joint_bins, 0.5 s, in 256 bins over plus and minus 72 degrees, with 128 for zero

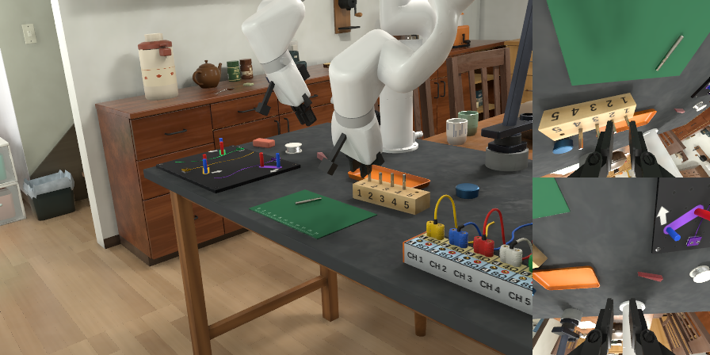R joints 40 2 -39 124 5 80 4, 404 -306 165, -44 5 -90, -8 -100 -1, 20. L joints 39 29 -12 102 41 68 15, 463 -26 105, -40 -38 -83, 21 -92 32, 20. Camera 1207 841 454, -48 -82 -31, -85 53 -8

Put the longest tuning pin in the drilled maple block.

128 128 128 128 128 128 128 57 144 120 127 142 116 87 130 57
